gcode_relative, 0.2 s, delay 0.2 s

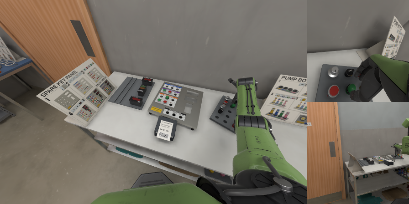R 542 -651 85, 0 0 -100, 18 -98 0, 35, tips 15 22 125, 24 72 125, 6 71 125, -10 40 66. Base. Camera 126 -9 642, 64 -7 -76, -10 -99 0

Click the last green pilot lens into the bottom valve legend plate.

G91 G1 X0.0 Y0.0 Z0.0 A0.0 B0.0 C0.0 S35.3
